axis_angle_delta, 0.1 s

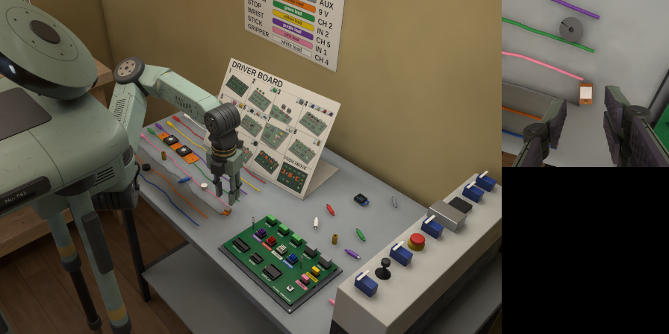R 493 -116 73, 0 -1 -100, 34 -94 1, 36. Base. Camera -126 -913 995, 51 58 -63, 74 -67 0

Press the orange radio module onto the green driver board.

position: 0.0 0.0 -1.7; rotation: 0.87 0.23 -0.45 0.3
base: 0.0 0.0 0.0
